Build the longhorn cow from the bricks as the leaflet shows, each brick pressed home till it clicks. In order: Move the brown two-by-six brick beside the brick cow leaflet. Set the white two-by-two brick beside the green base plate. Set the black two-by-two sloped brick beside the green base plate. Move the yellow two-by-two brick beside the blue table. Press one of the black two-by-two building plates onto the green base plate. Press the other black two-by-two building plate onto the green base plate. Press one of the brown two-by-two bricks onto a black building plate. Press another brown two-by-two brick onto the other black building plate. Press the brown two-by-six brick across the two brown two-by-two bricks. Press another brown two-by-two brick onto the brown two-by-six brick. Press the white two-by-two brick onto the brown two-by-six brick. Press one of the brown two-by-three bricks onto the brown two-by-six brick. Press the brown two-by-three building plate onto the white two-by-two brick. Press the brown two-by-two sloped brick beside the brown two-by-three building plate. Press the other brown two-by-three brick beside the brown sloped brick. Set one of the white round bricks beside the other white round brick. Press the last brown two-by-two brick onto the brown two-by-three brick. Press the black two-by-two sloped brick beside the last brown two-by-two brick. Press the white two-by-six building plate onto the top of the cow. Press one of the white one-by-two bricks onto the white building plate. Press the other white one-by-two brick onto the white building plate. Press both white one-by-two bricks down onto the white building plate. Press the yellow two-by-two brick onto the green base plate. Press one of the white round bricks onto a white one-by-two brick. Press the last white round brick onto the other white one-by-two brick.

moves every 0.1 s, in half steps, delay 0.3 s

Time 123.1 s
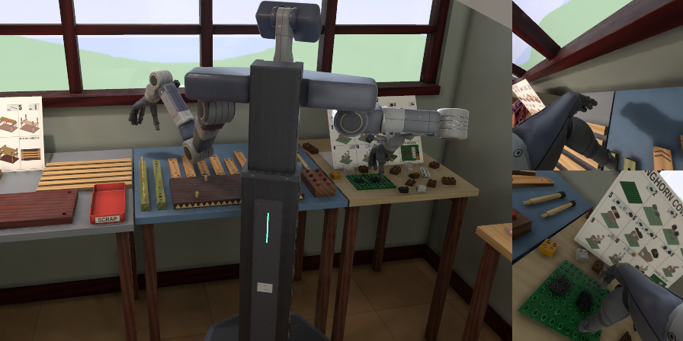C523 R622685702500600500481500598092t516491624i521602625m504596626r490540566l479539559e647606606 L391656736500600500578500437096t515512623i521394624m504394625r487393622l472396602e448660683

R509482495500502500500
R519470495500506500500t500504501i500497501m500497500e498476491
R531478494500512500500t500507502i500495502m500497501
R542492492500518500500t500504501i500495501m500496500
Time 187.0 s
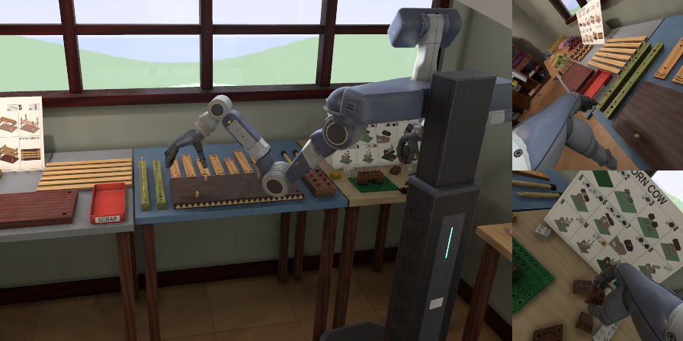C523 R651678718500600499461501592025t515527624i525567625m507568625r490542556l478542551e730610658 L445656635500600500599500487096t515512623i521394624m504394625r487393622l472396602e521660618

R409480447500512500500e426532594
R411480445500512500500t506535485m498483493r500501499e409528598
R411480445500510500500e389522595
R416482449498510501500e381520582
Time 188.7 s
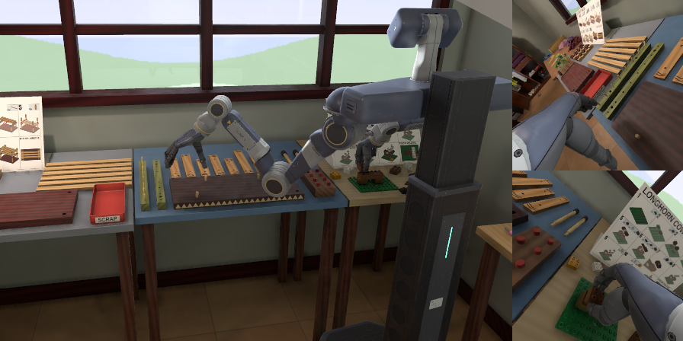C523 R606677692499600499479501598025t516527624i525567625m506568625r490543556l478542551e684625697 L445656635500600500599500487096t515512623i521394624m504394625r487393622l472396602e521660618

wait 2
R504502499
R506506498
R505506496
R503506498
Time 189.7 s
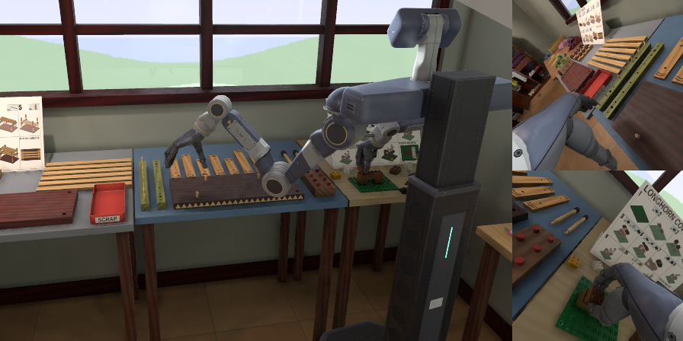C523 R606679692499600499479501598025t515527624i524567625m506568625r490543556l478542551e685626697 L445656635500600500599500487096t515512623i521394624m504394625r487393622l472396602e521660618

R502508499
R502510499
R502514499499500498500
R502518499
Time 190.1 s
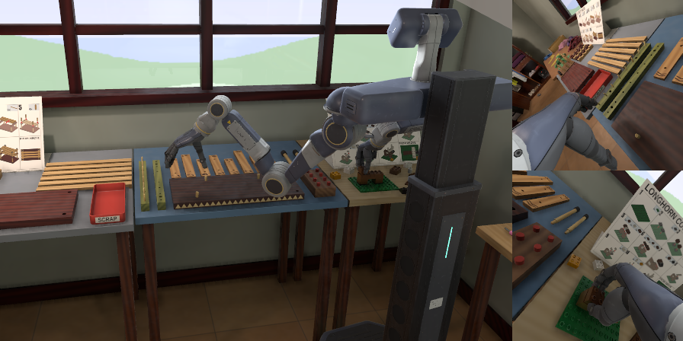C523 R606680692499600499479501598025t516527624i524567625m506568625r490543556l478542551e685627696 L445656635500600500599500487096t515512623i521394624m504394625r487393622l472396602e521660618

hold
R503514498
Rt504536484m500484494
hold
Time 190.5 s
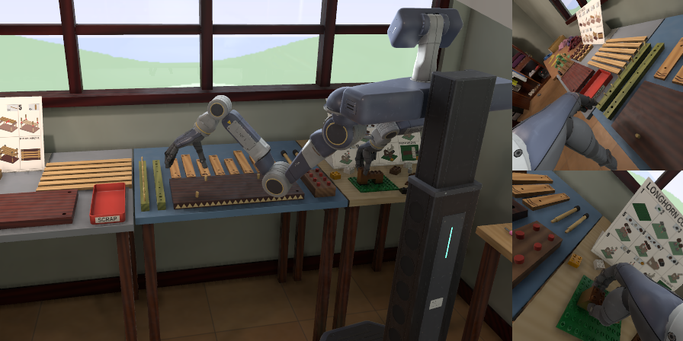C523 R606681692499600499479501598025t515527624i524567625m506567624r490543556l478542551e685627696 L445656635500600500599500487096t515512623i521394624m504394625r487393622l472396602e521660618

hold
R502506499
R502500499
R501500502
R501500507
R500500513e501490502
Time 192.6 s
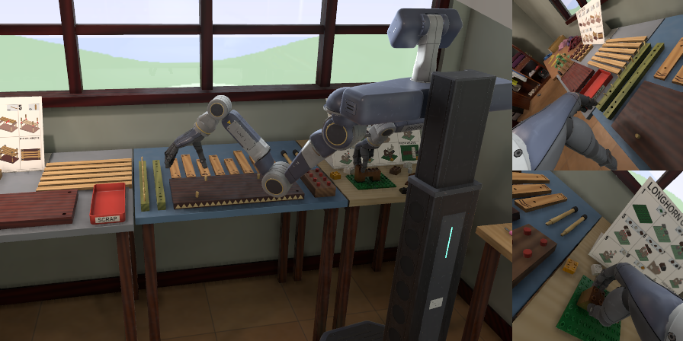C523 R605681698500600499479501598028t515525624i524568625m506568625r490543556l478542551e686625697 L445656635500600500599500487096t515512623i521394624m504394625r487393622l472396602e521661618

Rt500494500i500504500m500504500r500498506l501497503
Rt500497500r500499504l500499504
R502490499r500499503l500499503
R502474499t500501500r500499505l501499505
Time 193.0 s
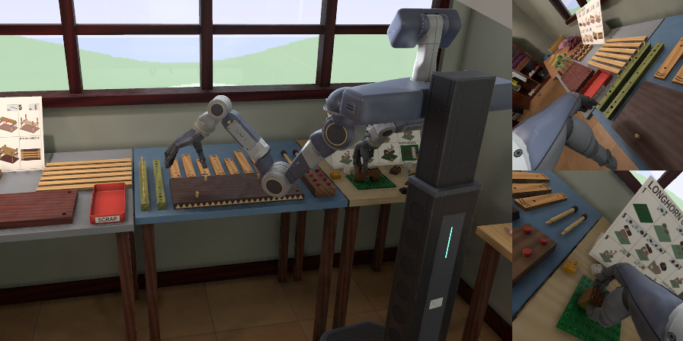C523 R605681698500600498479502598039t515520624i524574625m507574625r490542557l478541551e686626697 L445656635500600500599500487096t515512623i521394624m504394625r487393622l472396602e521661618

R502462499
R500454497r500500504l501500504e495476507
R500456497
R502464499r500500501
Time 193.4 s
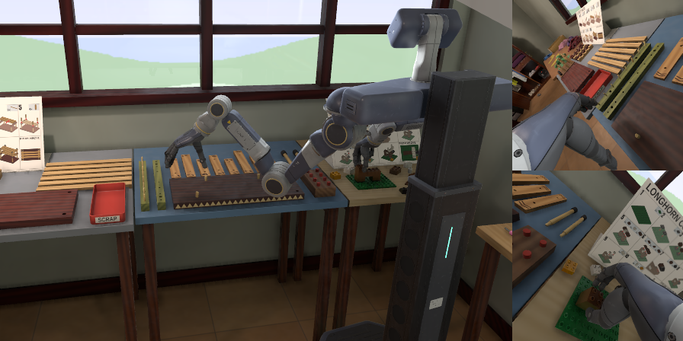C523 R605677698500600499479501598041t515519624i524574625m506575625r490540563l479539557e686624697 L445656635500600500599500487096t515512623i521394624m504394625r487393622l472396602e521661618

R502478499
R502492499
hold
hold
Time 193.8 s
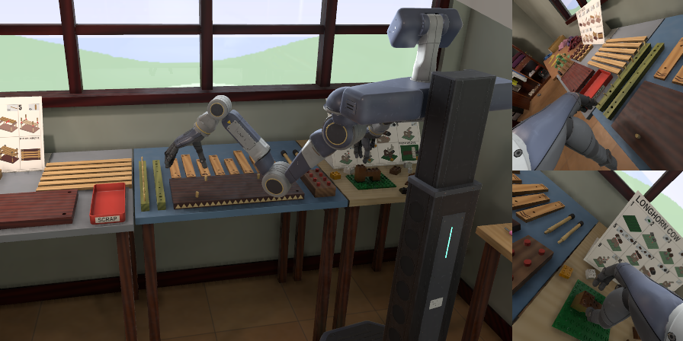C523 R605669698500600499479501598041t515519624i524574625m506575625r490540566l479539559e685620698 L445656635500600500599500487096t515512623i521394624m504394625r487393622l472396602e521660618

hold
hold
R503500500
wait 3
Rt499499501i499502501m500499500
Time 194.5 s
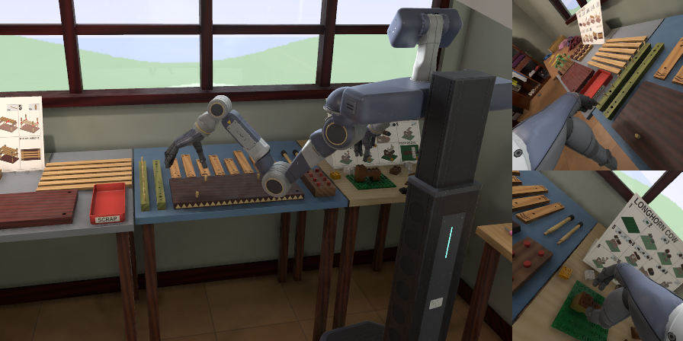C523 R605668698500600498479501598041t515519624i524574625m506575625r490540566l479539560e685620698 L445656635500600500599500487096t515512623i521394624m504394625r487393622l472396602e521660618

Rt500493501i498509502m499489495
Rt500482501i496520501m498476480
Rt500474499i495523499m499471460
Rt500476498i494521497m501481461
Ri495512497m501494476
Rm501498491
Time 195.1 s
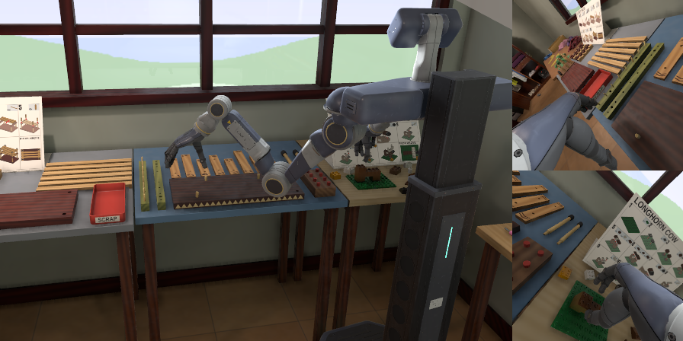C523 R605668698500600498479501598051t515507626i521590627m504555611r490540566l479539560e685620698 L445656635500600500599500487096t515512623i521394624m504394625r487393622l472396602e521660618

Rm501500495
Rm500500496
Rm500501497
hold
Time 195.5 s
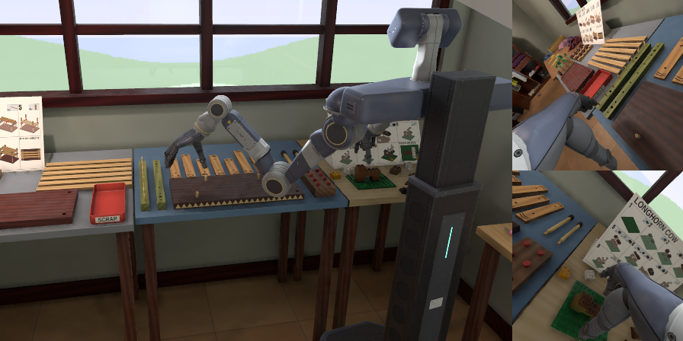C523 R605668698500600498479501598071t515488623i516606624m506543578r490540566l479539560e685620698 L445656635500600500599500487096t515512623i521394624m504394625r487393622l472396602e521660618

hold
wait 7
R500484503500496500500t500501501i500498501
R499472508500492500500t500504501i500496501
R498482514500490500500
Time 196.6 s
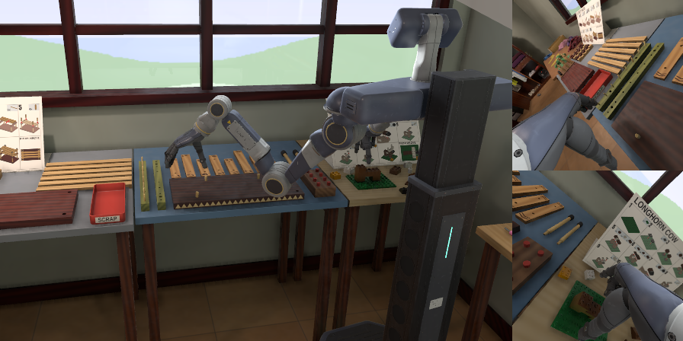C523 R605668698500600498479501598072t515488623i515606624m506544574r490540566l479539560e685620698 L445656635500600500599500487096t515512623i521394624m504394625r487393622l472396602e521660618

R498496520501486502500t500505501i499496501
R496502521501484502500
R498506520500486500500t500505501i500495501e516492495
R498508520500486500500t500508502i500492502m500500499
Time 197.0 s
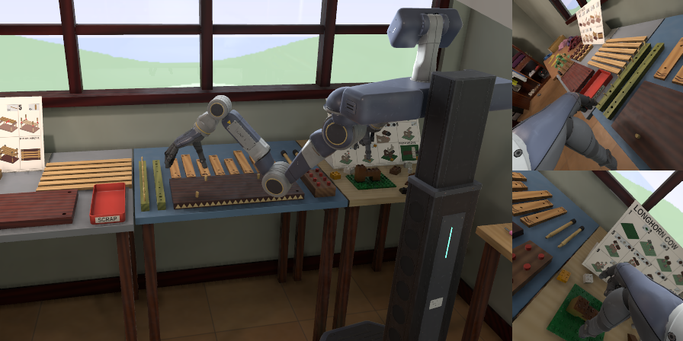C523 R604665702500600499471501596065t515492624i515601625m506544574r490540566l479539560e688618697 L445656635500600500599500487096t515512623i521394624m504394625r487393622l472396602e521660618

R496508521501484502500t500504500i500497500m499500500
R496508521501484502500t500501500m499500500
R496508521500486500500t500510501i500491501m500500498r500500498l500500498
R495508519500486500500t500501499i500500499m501500500r500500501l500499500
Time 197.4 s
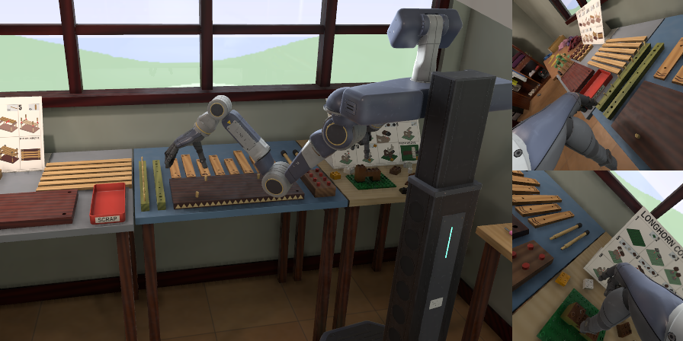C523 R603667706500600499460501592055t515499625i515594627m506544574r490540566l479539560e692617696 L445656635500600500599500487096t515512623i521394624m504394625r487393622l472396602e521661618

R496508518501484502500t500501499i500499499r500500501l500500501
R498506520501484502500t500499499i500502499l500500501
R496506521500486500500t500504500i500496500
R496508521500486500500t500505500i500495500e506498498
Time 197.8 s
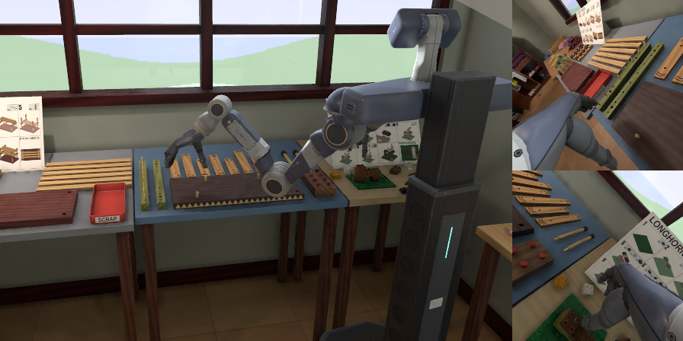C523 R602669711500600499450501586051t515502625i515592626m506544574r490540566l479539559e695618694 L445656635500600500599500487096t515512623i521394624m504394625r487393622l472396602e521661618

R498510520501486502500t500505500e508496497
R498510520503486500500t500504500i500496500
R495512519501484502500t500504500i500495500
R495518519500484500500t500504500
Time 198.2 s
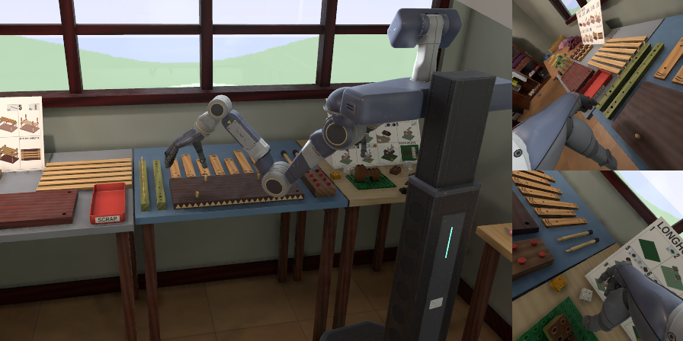C523 R601671716500600499440501580044t515506624i515588625m507544574r490540566l479539560e696618694 L445656635500600500599500487096t515512623i521394624m504394625r487393622l472396602e521661618

R496524521500486500500t500504500i500496500
R496536518501486502500t500504500i500495500
R498546514501488502500t500503500i500495500
R499542508t500503500
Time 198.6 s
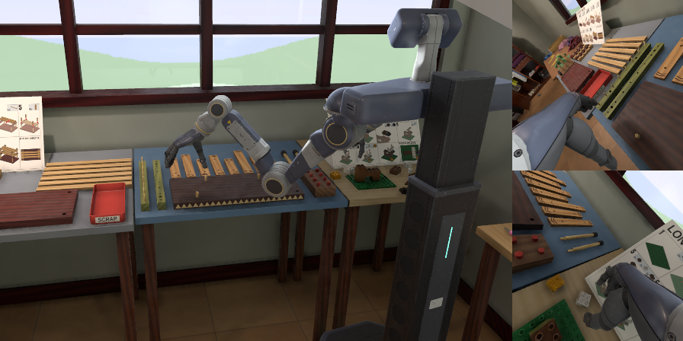C523 R600675721500600500431500573037t515511624i515583625m507544574r490540566l479539560e696619693 L445656635500600500599500487096t515512623i521394624m504394625r487393622l472396602e521661618

R500530503500498500500t500504500i500494500r500500499e497510500
R502516499t501513498i502487498m500500497r500500497l500500498
Rt500501500i500501500m499500500r499500500l501500500
R502500499m500500501r500500501
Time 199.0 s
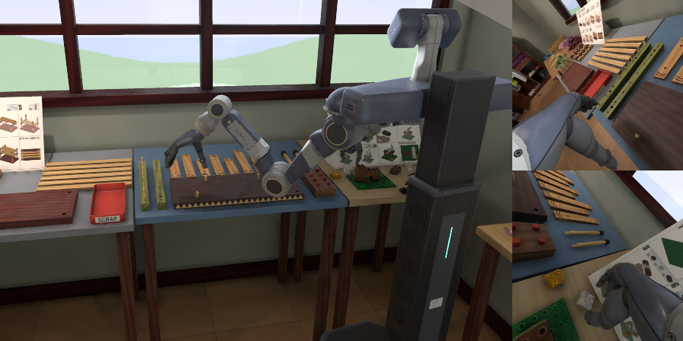C523 R599684724500600500427500568030t515515624i515577626m507544574r490540566l479539560e696623693 L445656635500600500599500487096t515512623i521394624m504394625r487393622l472396602e521660618

Rm500500502l500500501
hold
hold
hold
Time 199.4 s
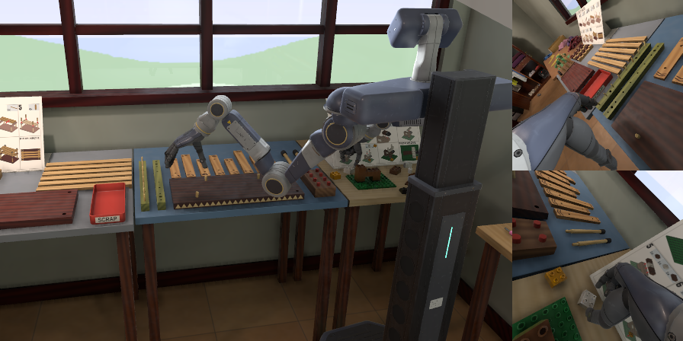C523 R599685724500600500427500568029t515517624i515577626m506543574r490540566l479539560e696624692 L445656635500600500599500487096t515512623i521394624m504394625r487393622l472396602e521660618

hold
R500498497
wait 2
R502498499
hold
R502500499
R502512499
R502524499
R500526497
R500522497
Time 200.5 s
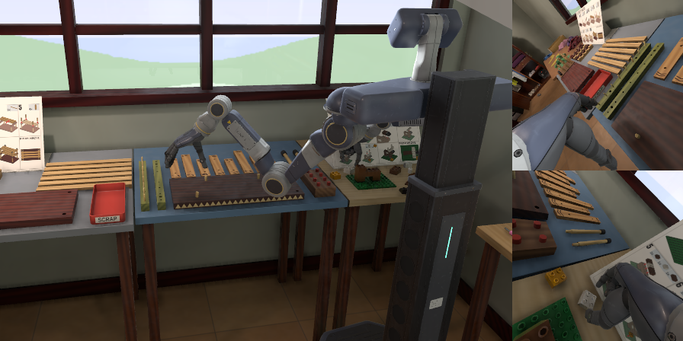C523 R599685724500600500427500568029t515516624i515578626m506544574r490540566l478539560e696624692 L445656635500600500599500487096t515512623i521394624m504394625r487393622l472396602e521660618

R502520499
R502518499
hold
hold
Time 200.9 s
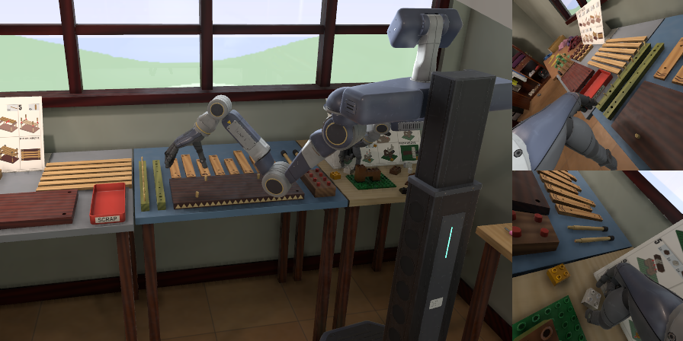C523 R599691723500600500427500568029t515516624i515578626m506544574r490540566l478539560e695628692 L445656635500600500599500487096t515512623i521394624m504394625r487393622l472396602e521660618

hold
R502500499t500509500i500491500
Rt500513500i500488500
Rt500512500i500487500
Rt500503499i500496499
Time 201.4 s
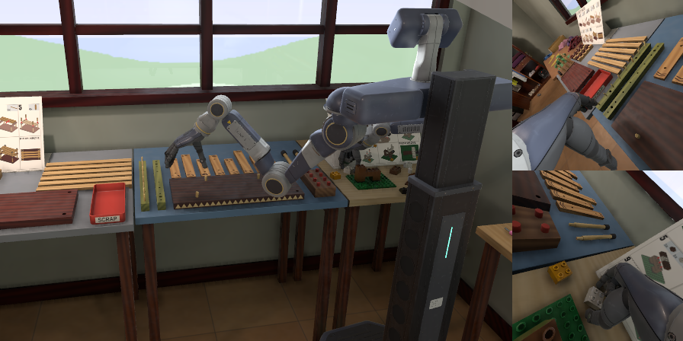C523 R599692723500600500427500568029t515516624i515577626m506544574r490540566l478539560e695629691 L445656635500600500599500487096t515512623i521394624m504394625r487393622l472396602e521660618

Rt501511497i502488497m500500498r500500498l500500498
Rt502520494i503480493m500500497r500500497l501500497
Rt502524492i503478492m500500497
Rt502525492i503476492m500500497r500500497l501501497
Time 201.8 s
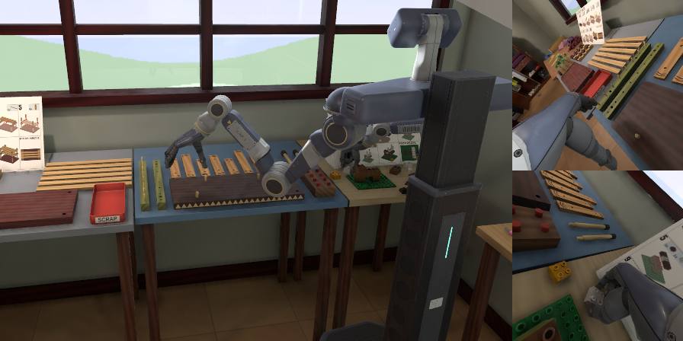C523 R599693723500600500427500568016t515525625i515568626m506544574r490540566l478539560e695629691 L445656635500600500599500487096t515512623i521394624m504394625r487393622l472396602e521660618

Ri504477492m500500497r500500497
Rm500500497r500500497l500500498
Rm500500497r500500497l500500498
hold
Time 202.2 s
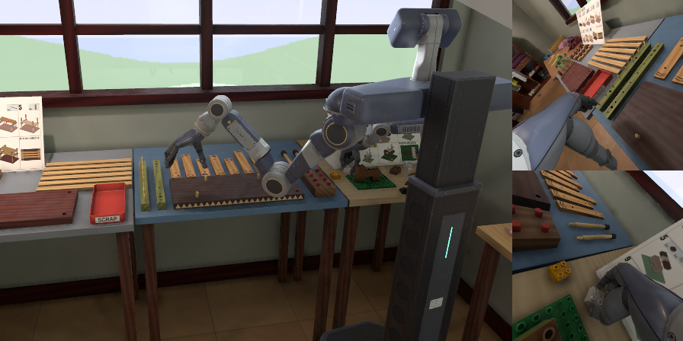C523 R599693724500600500427500568014t515526624i515567625m507544570r490540562l479540556e695629691 L445656635500600500599500487096t515512623i521394624m504394625r487393622l472396602e521660618

Rm500500497r500501497l500501498
R502488499
R502470499m500500497l500501498e502480506
R505450493500504500500m500501498r499501499e505470506
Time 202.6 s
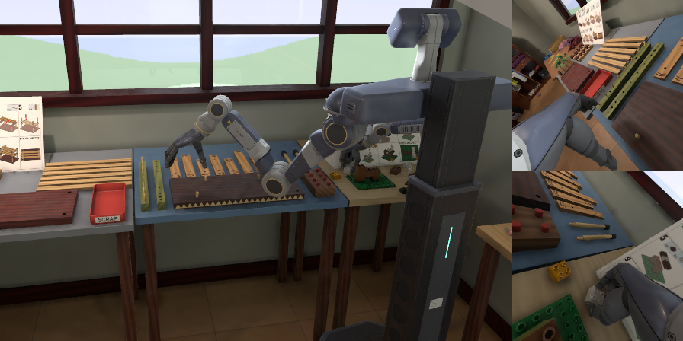C523 R599693724500600500427500568014t515527624i515567625m507544566r491540559l479540553e695629691 L445656635500600500599500487096t515512623i521394624m504394625r487393622l472396602e521660618

R509434485500510500500e507468505
R518432471500518500500e513472500
R528440455500530500500m500501499r500501499l500501499e515484496
R537454443500540500500e509494495
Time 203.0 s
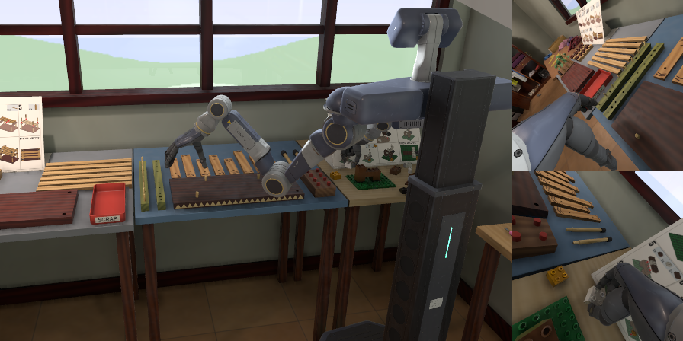C523 R600683722500600500430500571014t515527624i515567625m507545564r490541557l478541551e697623692 L445656635500600500599500487096t515512623i521394624m504394625r487393622l472396602e521660618

R540466438500546500500
R540476441500544500500
R533484446499540498500e486504508
R526500456499532498500e482506509
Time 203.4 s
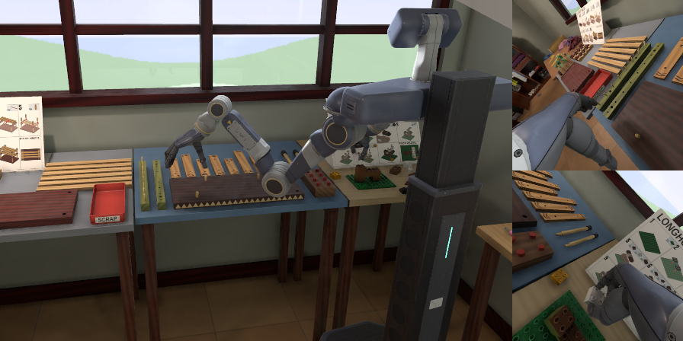C523 R607672711500600500452499588015t515527624i515567625m507546563r490542556l478542551e699622691 L445656635500600500599500487096t515512623i521394624m504394625r487393622l472396602e521660618

R520522467500522497500
R511532479499514498500
R505526491
R503518498
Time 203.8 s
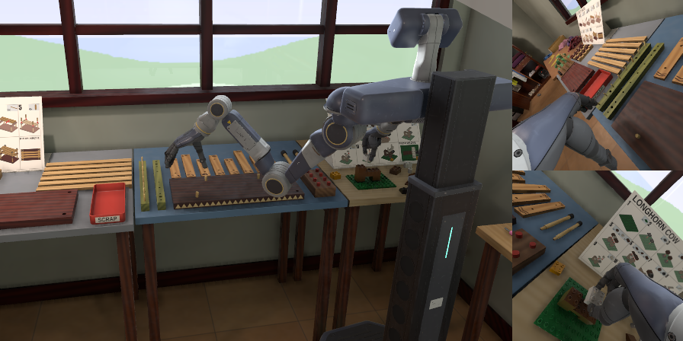C523 R613672701500600501475499597015t515527624i515567625m507546563r490542556l478542550e697624692 L445656635500600500599500487096t515512623i521394624m504394625r487393622l472396602e521661618

R503510500
R502504499
R502502499
hold
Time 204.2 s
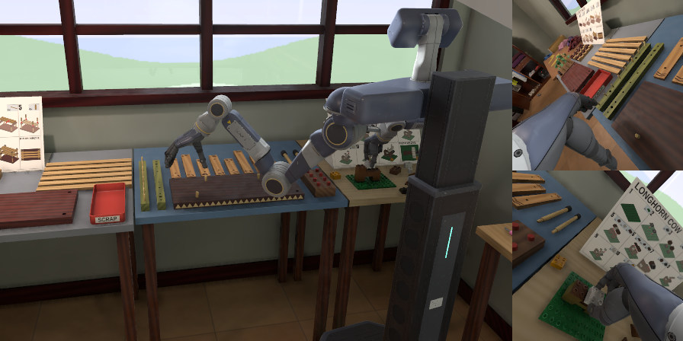C523 R614676700500600500478500597015t515527624i515567625m507546563r490542556l478542550e697627691 L445656635500600500599500487096t515512623i521394624m504394625r487393622l472396602e521660618

hold
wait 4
R498502497500502500500
R493506495
R495508497500502497500
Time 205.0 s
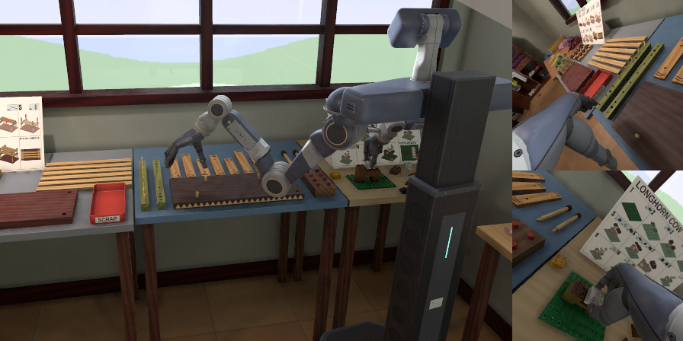C523 R614677700500600500477500597015t515527624i515567625m507546563r490542556l478542550e697627691 L445656635500600500599500487096t515512623i521394624m504394625r487393622l472396602e521660618

R499506498
R502504499500500500500
R502504499
R502504499
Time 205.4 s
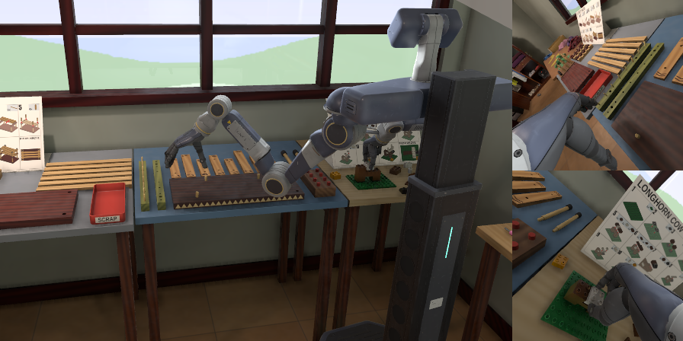C523 R612678700501600500479500598015t515527624i515567625m507546563r490542556l478542550e694628692 L445656635500600500599500487096t515512623i521394624m504394625r487393622l472396602e521660618

R502504499
R502506499
R502510499
R503514498
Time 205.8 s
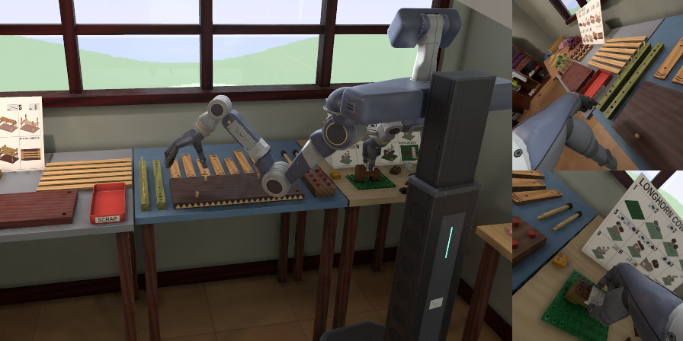C523 R612679700501600500479500598015t515527624i515567625m507546563r490542556l478542550e694629692 L445656635500600500599500487096t515512623i521394624m504394625r487393622l472396602e521660618

R503518498e502502499
hold
R502512499
hold
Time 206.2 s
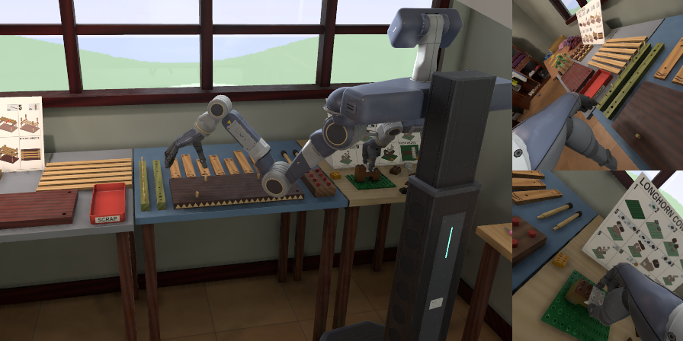C523 R612680700501600500479500598015t514527624i515567625m507546563r490542556l478542550e695629692 L445656635500600500599500487096t515512623i521394624m504394625r487393622l472396602e521660618

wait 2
R503506498
R503500498t503518495i503482495r500501500
Rt501506499i501494499
Rt500499500i500501500r500499500
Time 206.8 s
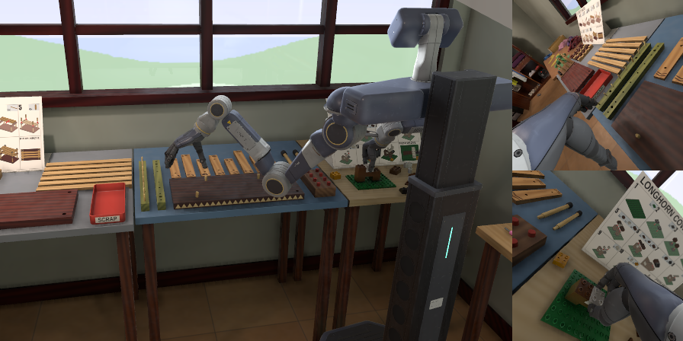C523 R612680700501600500479500598015t514527624i515567625m507546563r490542556l478542550e695629692 L445656635500600500599500487096t515512623i521394624m504394625r487393622l472396602e521660618

Rt500498500i500502500r500499500
Rt500497500i500503500
R502500499t500496500i500503500
Rt500495500i500505500m500499505r500499502l501498502
